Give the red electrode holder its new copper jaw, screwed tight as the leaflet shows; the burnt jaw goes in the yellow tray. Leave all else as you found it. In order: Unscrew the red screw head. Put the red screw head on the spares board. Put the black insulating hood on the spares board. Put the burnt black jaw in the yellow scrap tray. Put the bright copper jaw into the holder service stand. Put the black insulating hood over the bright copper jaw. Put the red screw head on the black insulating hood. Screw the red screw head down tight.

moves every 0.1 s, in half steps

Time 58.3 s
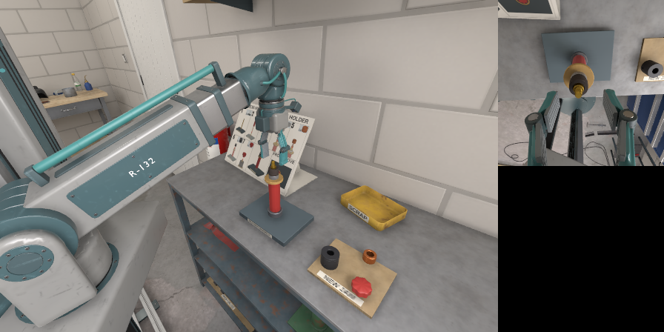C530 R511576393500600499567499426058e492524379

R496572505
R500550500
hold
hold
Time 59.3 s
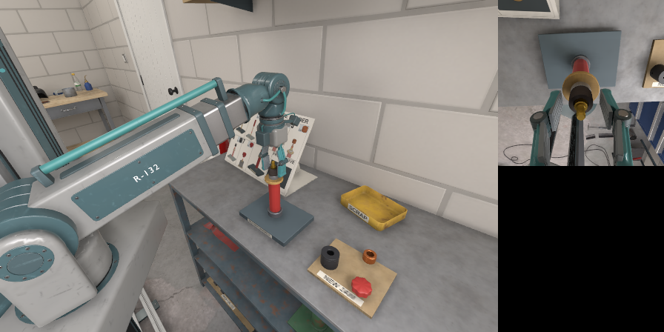C530 R511584393500600500567500426044e491533379

R500500500500500500460
R500500500500500500463
hold
hold
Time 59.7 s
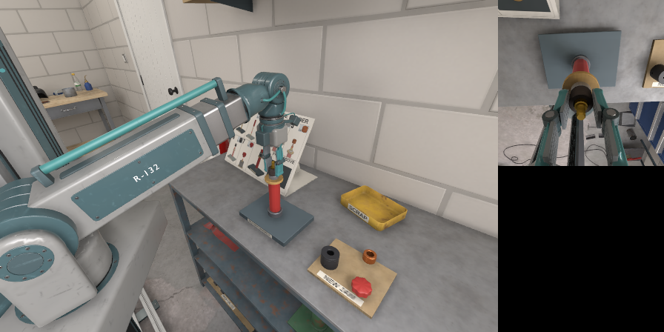C530 R511584393500600500567500426029e491533379

R500488500
R500466500
R500442500
R500424500
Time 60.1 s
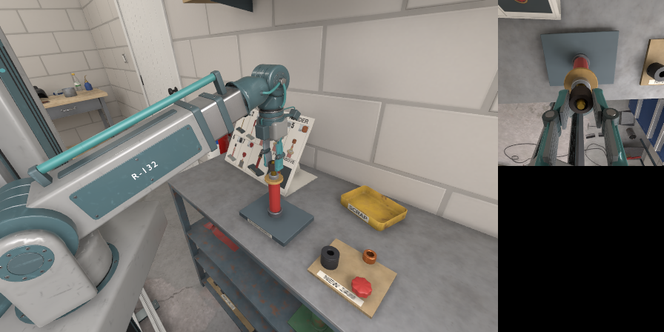C530 R511578393500600500567500426029e491529379

R519424500
R554434502
R590454503
R617474504
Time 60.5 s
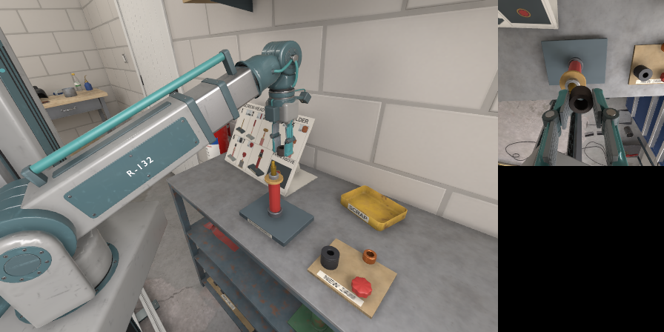C530 R520568393500600500567500426029e498519380

R630488504
R633496506500500500500
R634504504
R633510506
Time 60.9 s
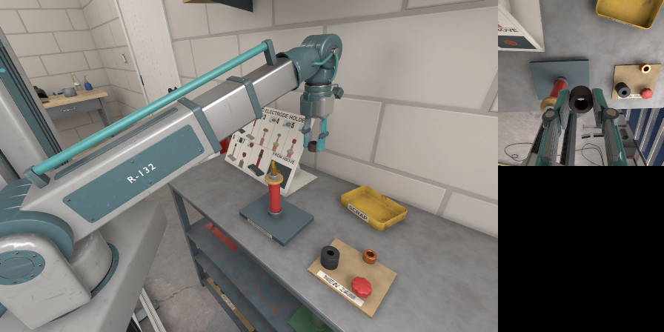C530 R542567394499600500567500426029e519517382

R632518505
R632528505
R627540505
R621552504
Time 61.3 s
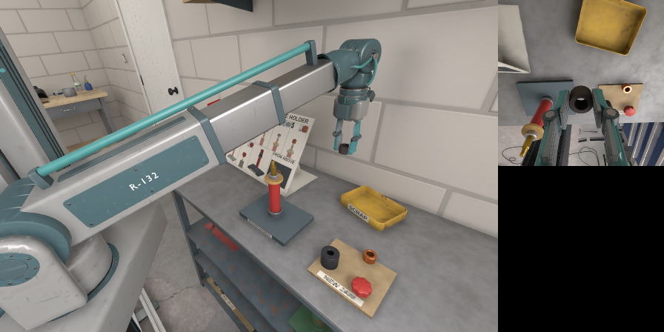C530 R564572395499600500567500426029e540520384

R613568503
R602582503
R590594503
R575606503
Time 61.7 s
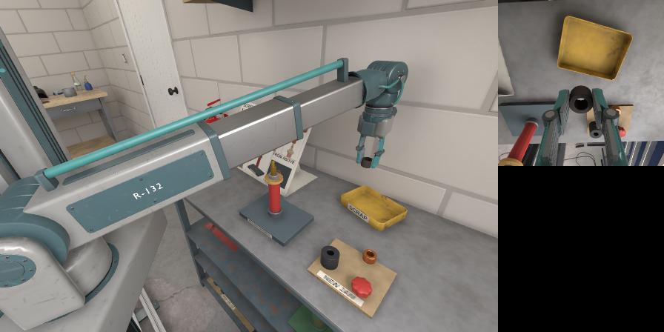C530 R579584395499600500567500426029e557531385

R561616502
R546622501
R532626500
R519628500
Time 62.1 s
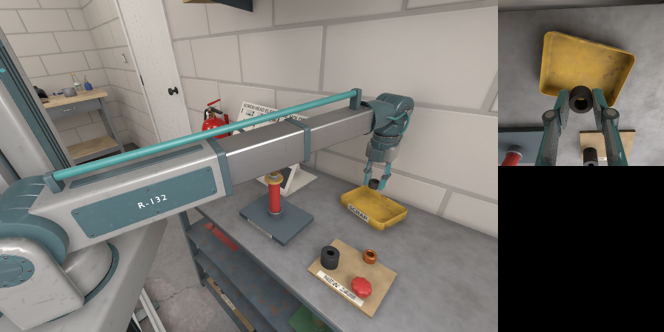C530 R589607395499600500567500426029e566548386

R509618499
R504598499
R500568500
R500536500
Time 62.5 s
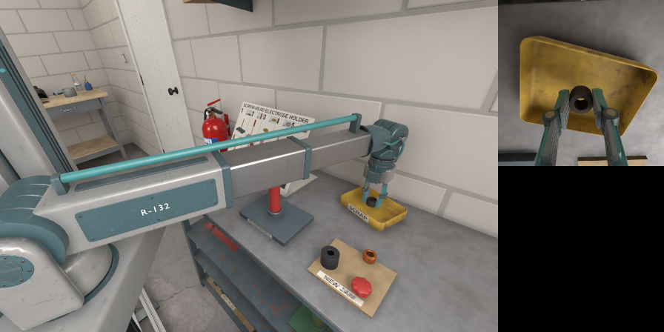C530 R590623395500600500567500426029e567564385

hold
hold
hold
R500506500
R500512500
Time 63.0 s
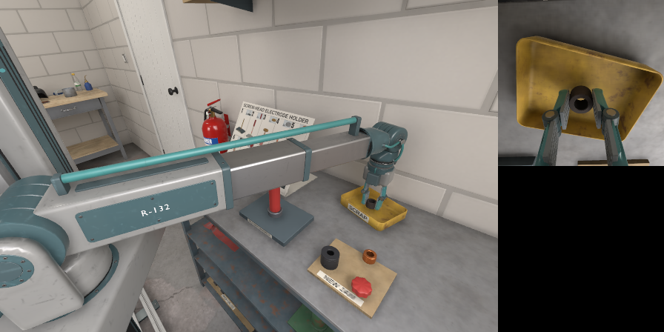C530 R589624395500600500567500426029e567565385

R500518500
R500520500
hold
hold
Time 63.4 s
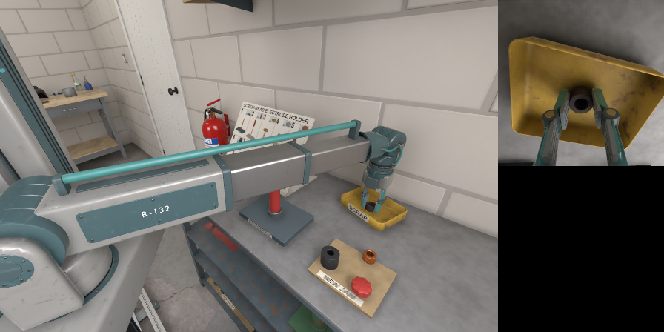C530 R590627395500600500567500426029e567568385

hold
R500502500500500500517
hold
hold
hold
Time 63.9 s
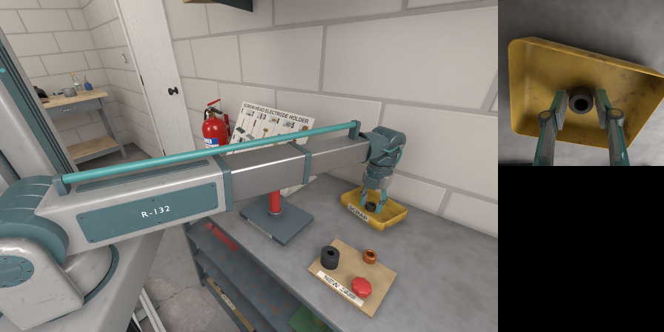C530 R590627395500600500567500426044e567568385

hold
hold
R499496502
R499474502
R499448497
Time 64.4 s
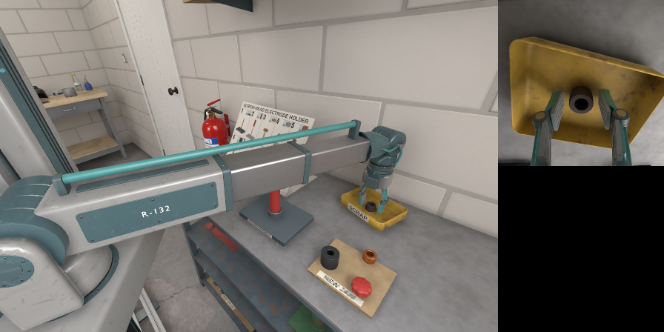C530 R589626395500600500567500426047e567568386

R492420480
R481408457
R466420427
R453442402
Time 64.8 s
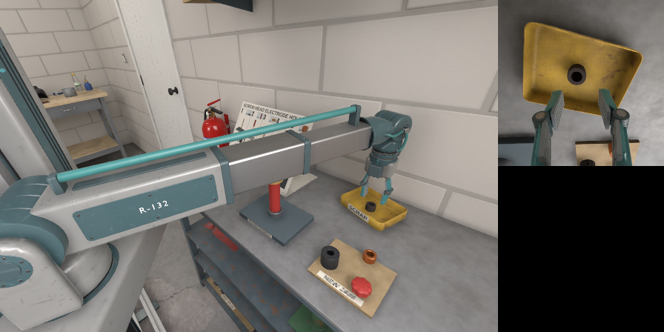C530 R587612390500600500567500426047e564556381

R445468384
R442484379
R441496376
R441506376
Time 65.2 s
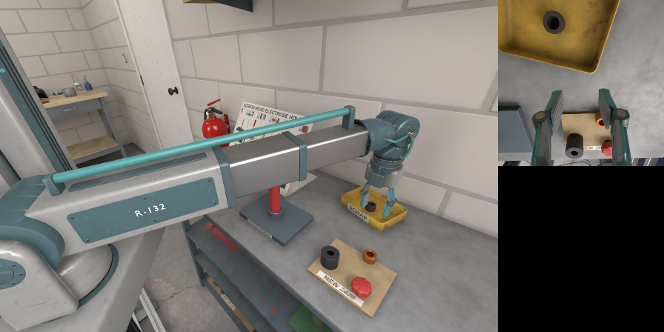C530 R578608370500600500567500426047e554552363

R442518379
R447532384
R458544412
R474550440
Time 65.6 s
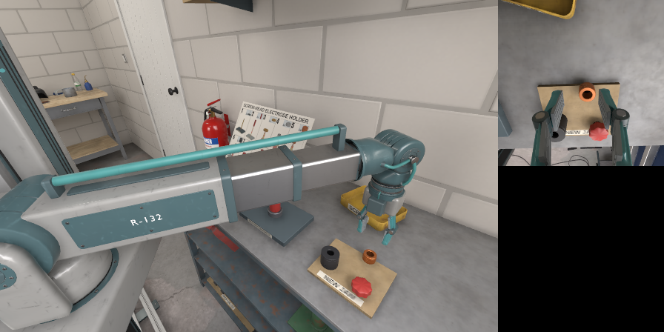C530 R568613351500600500567500426047e544556346

R486538472
hold
hold
hold
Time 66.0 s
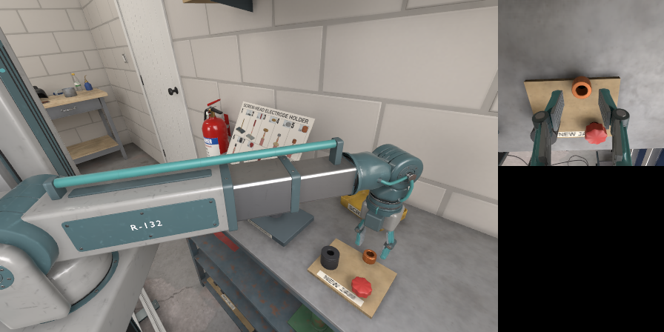C530 R567617348500600500567500426047e542560343

hold
R501520498
R501538498
R501548498
R500544500
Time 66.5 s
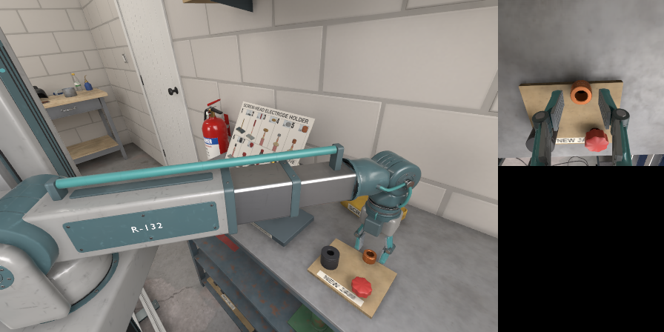C530 R567622347500600500567500426047e542564343

R500528500
hold
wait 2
R500500500500500500460
R500500500500500500460
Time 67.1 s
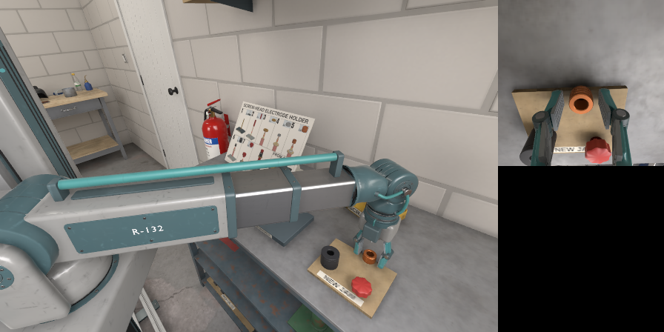C530 R567626347500600500567500426047e542567343

R500500500500500500460
hold
R500500500500500500460
hold
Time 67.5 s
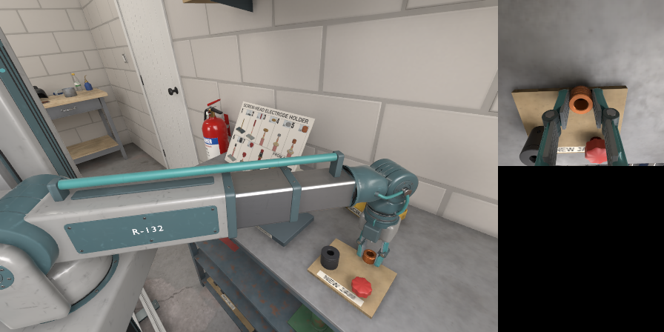C530 R567626347500600500567500426029e542567343

hold
hold
R500496500
R500474500
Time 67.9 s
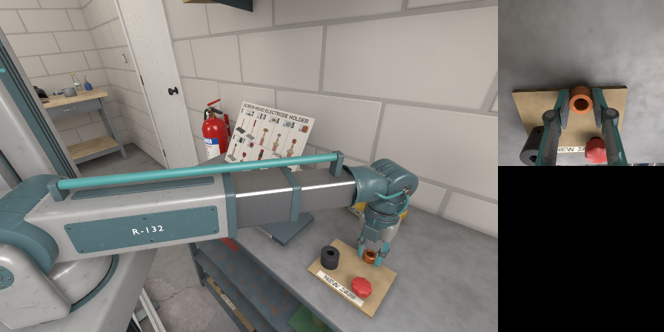C530 R567625347500600500567500426029e542567343

R500446500
R497408501
R497382503
R491366508
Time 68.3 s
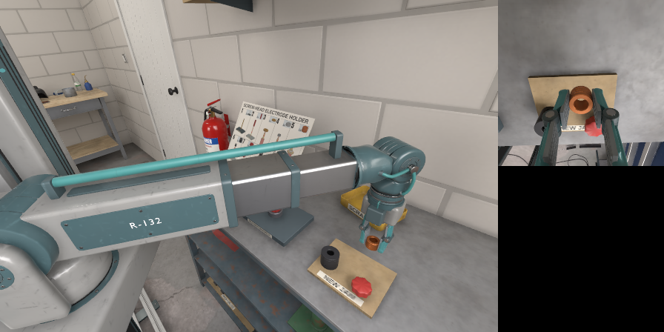C530 R566610348500600500567500426029e542556343

R485362512
R475366519
R465368528
R451376538
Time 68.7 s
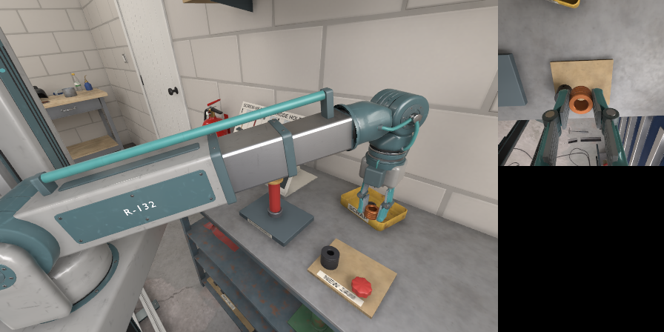C530 R562588351500600500567500426029e539537345

R439386549
R425400559
R415414568
R406432576
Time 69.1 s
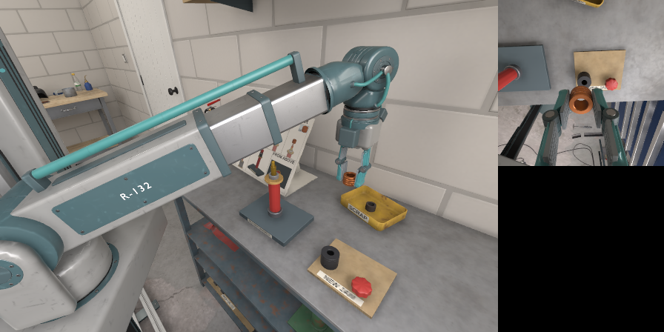C530 R550571361500600499567499426029e529522353

R400448582
R395464585
R392476586
R392488588
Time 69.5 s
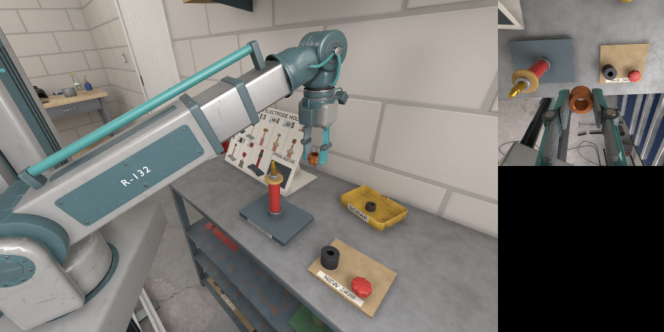C530 R533565375500600499567499426029e513516364

R392498588
R394508586
R401518580
R424526561
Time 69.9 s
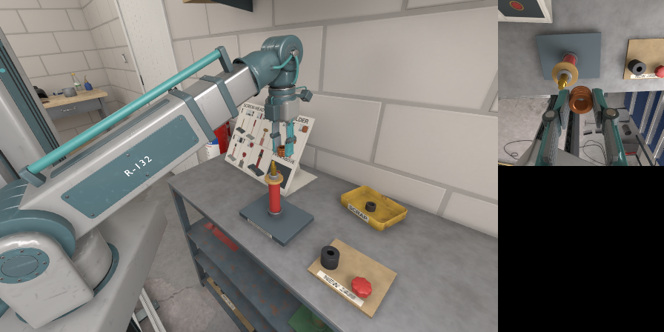C530 R515566389500600499567499426029e498517375

R450532540
R476524519
R490514509502500501500
hold
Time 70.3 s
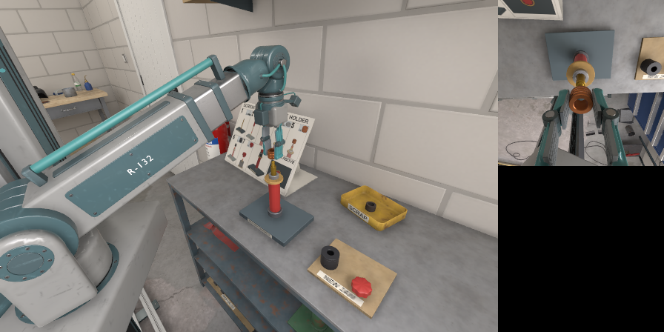C530 R511570393500600500567500426029e492521379

hold
hold
R501514498
R500528500
R500542500
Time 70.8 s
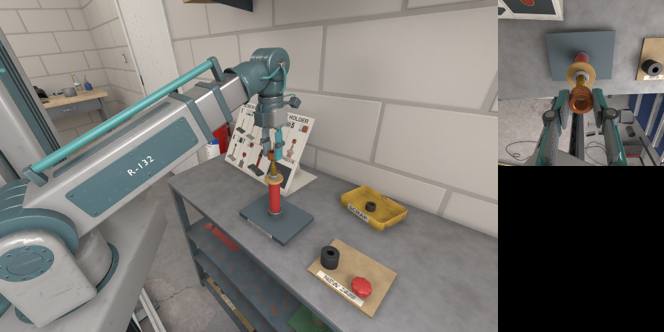C530 R511572393500600500567500426029e492523379

R500546500
R500546500
R500546500
R500540500
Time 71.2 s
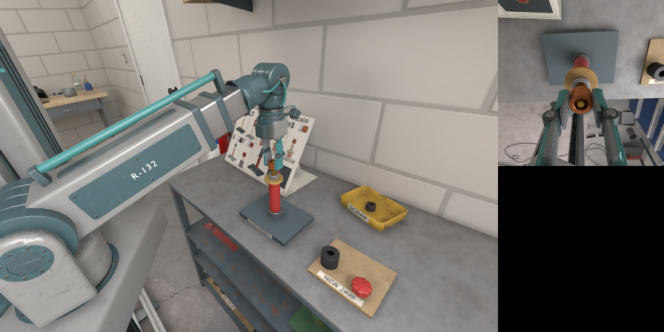C530 R511579393500600500567500426029e492529379

R500534500
hold
R500510500
hold
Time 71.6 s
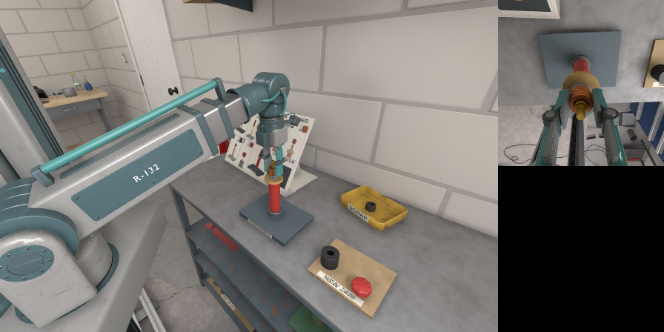C530 R511584393500600500567500426029e491533378

hold
hold
R500500500500500500529
hold
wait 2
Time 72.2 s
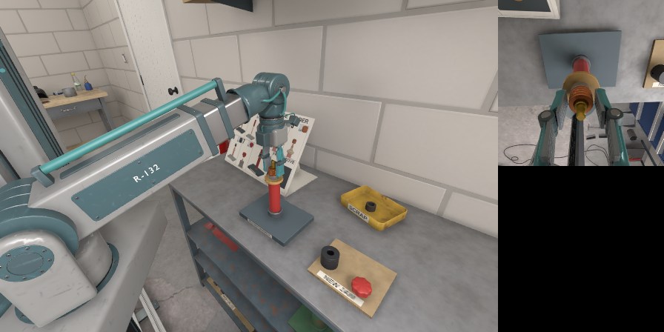C530 R511584393500600500567500426042e491533379

hold
hold
R500492500
R500478500
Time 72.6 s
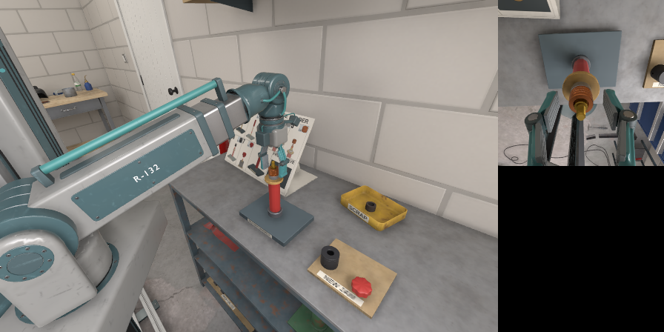C530 R511584393500600500567500426058e491533379

R500456500
R500436500
R512428483
R531432452
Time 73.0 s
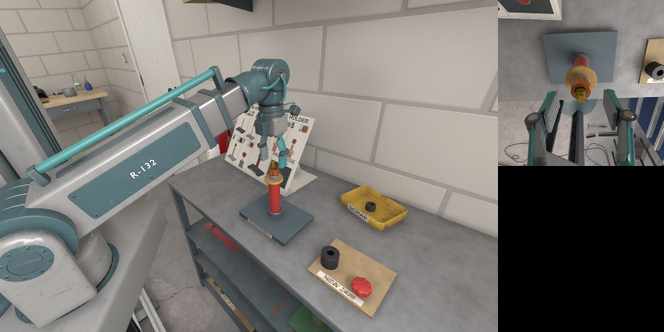C530 R511575393500600500567500426058e492525378

R553450421
R567472398
R572494389
R575510386
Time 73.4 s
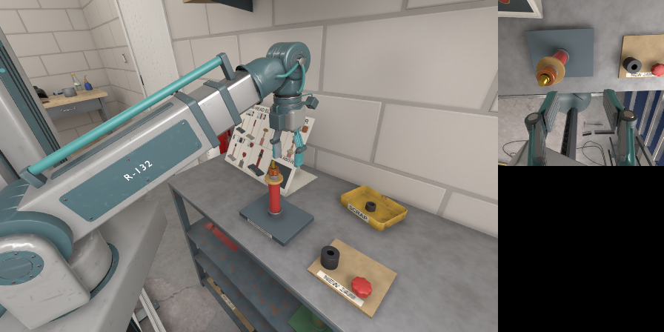C530 R521569378500600501567501426058e500520366

R572528389
R570544393
R563564401
R558584412
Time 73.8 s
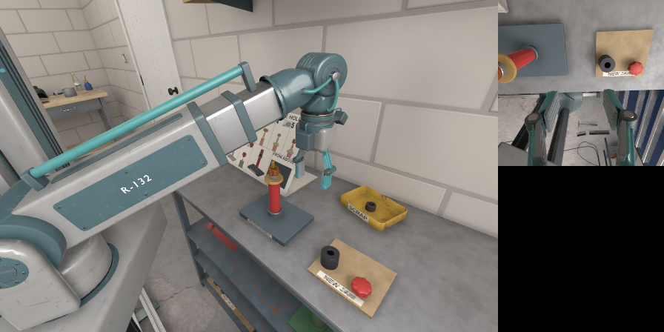C530 R532575360499600501567501426058e510525352

R548602428
R538616443
R528624457
R519630470
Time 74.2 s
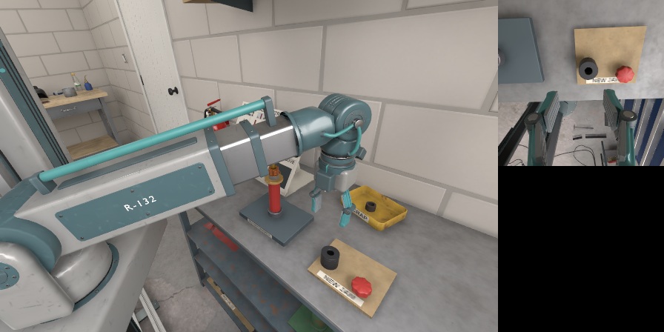C530 R539593349499600500567501426058e516540343

R511620480
R506600489
R504570495
hold
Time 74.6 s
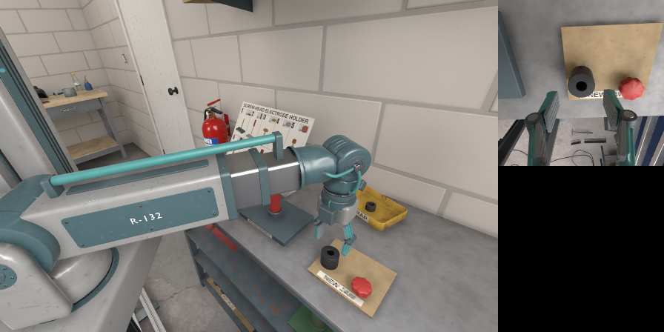C530 R541611347500600500567500426058e517554341

R500514500
hold
hold
R500526500
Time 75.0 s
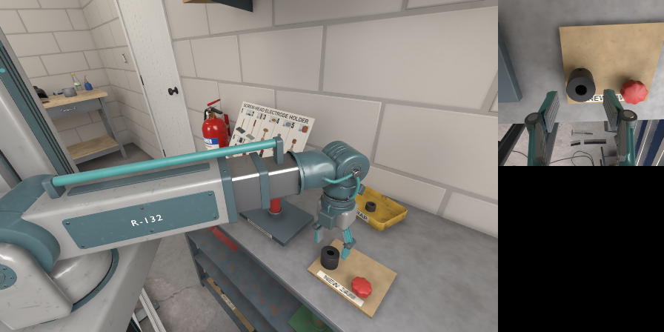C530 R541613346500600500567500426058e517556341

R500548500
R500562500
R500554500
R500536500
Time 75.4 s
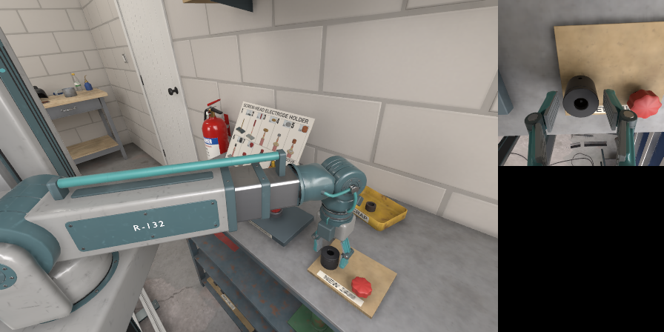C530 R541622346500600500567500426058e517563341

hold
hold
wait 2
R499500502500500500460
R499500502500500500460
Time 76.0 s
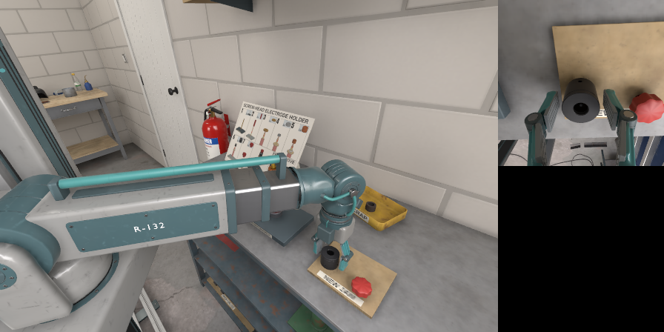C530 R541623347500600500567500426058e517565341

R500500500500500500460
R500500500500500500460
R500500500500500500460
R500500500500500500490
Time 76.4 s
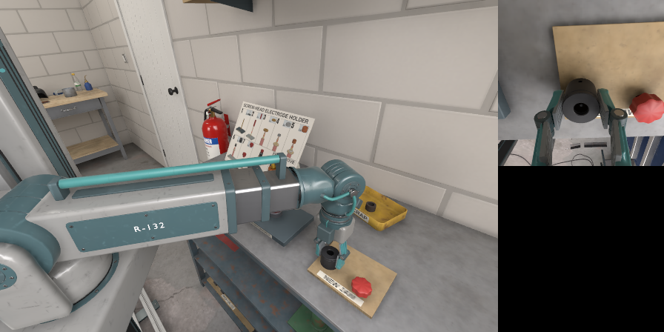C530 R541623347500600500567500426043e517565341

R500486500500500500490
R500462500500500500490
R500428500
R499398502
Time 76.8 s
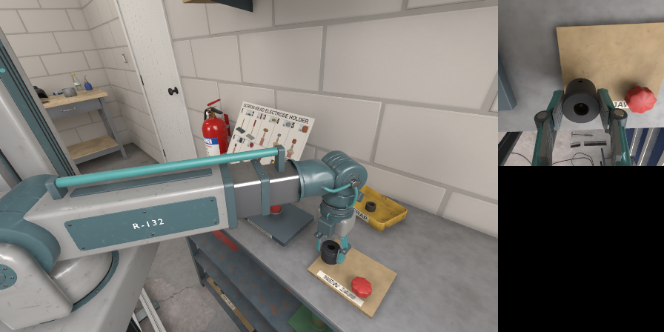C530 R541616347500600500567500426043e517560341

R497376503
R495366509
R488364515
R483366524
